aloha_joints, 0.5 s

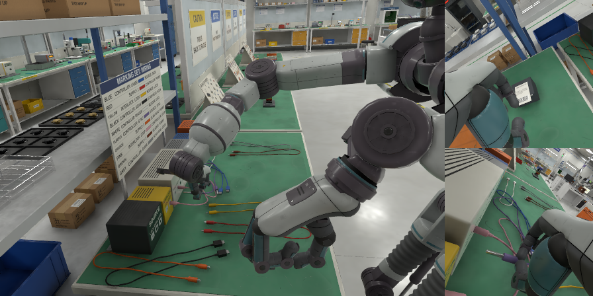R joints 103 14 -115 73 77 -107 164, 743 -122 44, 1 -17 -98, -20 -97 17, 0, tips 24 47 133, 28 66 135, 9 55 79. L joints 119 106 -94 136 67 -68 44, 467 494 308, 0 1 -100, -98 -18 -1, 10, tips 24 -37 133, 26 -80 135, 9 -54 93. Torso joints 511. Base. Camera 495 863 675, 14 -90 -40, -99 -14 -5
[2.069, 1.851, -1.634, 2.371, 1.174, -1.188, 0.762, 0.08, 0.024, -0.037, 0.133, 0.026, -0.080, 0.135, 0.009, -0.054, 0.093, 1.801, 0.236, -2.013, 1.277, 1.339, -1.870, 2.863, 0.00, 0.024, 0.047, 0.133, 0.028, 0.066, 0.135, 0.009, 0.055, 0.079, 0.511, 0.000, 0.000, 0.000]

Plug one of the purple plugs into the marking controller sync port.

[2.068, 1.851, -1.635, 2.371, 1.174, -1.187, 0.762, 0.08, 0.024, -0.037, 0.133, 0.026, -0.080, 0.135, 0.009, -0.054, 0.093, 1.794, 0.222, -2.014, 1.230, 1.327, -1.853, 2.848, 0.00, 0.025, 0.051, 0.130, 0.029, 0.061, 0.132, 0.009, 0.055, 0.080, 0.511, 0.000, 0.000, 0.000]
